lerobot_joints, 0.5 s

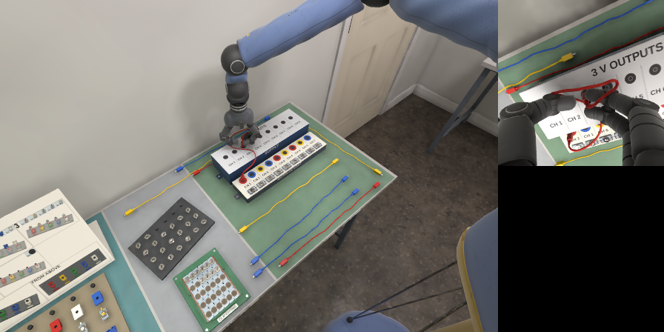R joints 81 65 -107 87 -63 -3 -93, 710 -614 100, 2 1 -100, -91 -41 -2, 13, tips 0 -19 158, 15 16 158, -15 16 159. Torso joints 895. Base. Camera 494 119 921, 15 -60 -79, -98 -20 -4
{"j1.pos": 80.7, "j2.pos": 65.4, "j3.pos": -106.6, "j4.pos": 87.0, "j5.pos": -63.3, "j6.pos": -2.6, "j7.pos": -92.5, "grip.pos": 8, "thumb_x.pos": 0.0, "thumb_y.pos": -19.3, "thumb_z.pos": 158.0, "index_x.pos": 15.2, "index_y.pos": 15.6, "index_z.pos": 158.1, "middle_x.pos": -15.2, "middle_y.pos": 16.2, "middle_z.pos": 158.9, "t1.pos": 895.2, "forward.pos": 0.0, "left.pos": 0.0, "turn_left.pos": 0.0}

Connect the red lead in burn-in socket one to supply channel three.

{"j1.pos": 81.5, "j2.pos": 66.9, "j3.pos": -106.2, "j4.pos": 89.0, "j5.pos": -63.9, "j6.pos": -3.5, "j7.pos": -92.7, "grip.pos": 15, "thumb_x.pos": 0.0, "thumb_y.pos": -22.5, "thumb_z.pos": 158.9, "index_x.pos": 15.2, "index_y.pos": 21.8, "index_z.pos": 160.3, "middle_x.pos": -15.2, "middle_y.pos": 21.6, "middle_z.pos": 160.6, "t1.pos": 895.6, "forward.pos": 0.1, "left.pos": 0.1, "turn_left.pos": 0.0}
